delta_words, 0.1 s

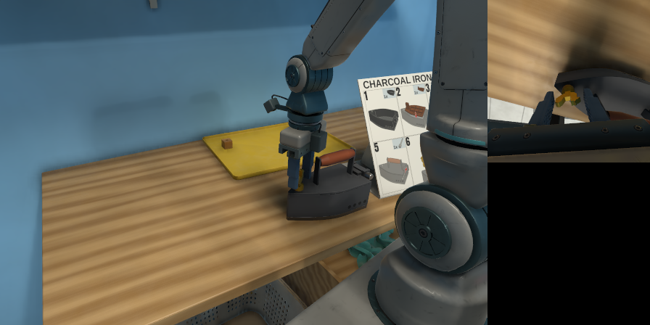R 120 364 629, 0 100 0, 63 0 78, 46. Base. Camera 467, 0 46 89, 100 0 0

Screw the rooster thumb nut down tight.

R away 1 ccw 32 B500500500
